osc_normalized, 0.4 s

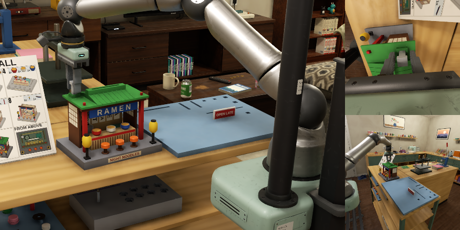R 573 383 196, 0 -1 -100, 100 6 0, 32. Base. Camera -898 950 701, 80 -49 -35, -51 -86 4

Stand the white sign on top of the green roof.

[0.000, -0.029, 0.235, 0.000, 0.000, 0.000, 0.42, 0.000, 0.000, 0.000]
